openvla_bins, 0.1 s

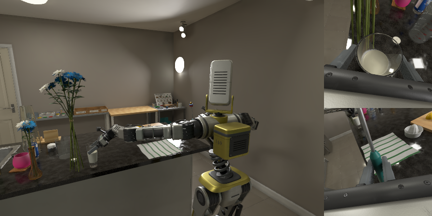R 256 126 1437, -92 40 -3, -11 -18 98, 19. L -483 280 1173, -78 62 -10, -26 -17 95, 94. Base. Camera 608, -1 -98 -18

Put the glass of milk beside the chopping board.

128 128 128 128 128 128 0 128 128 128 128 128 128 126 128 128 128
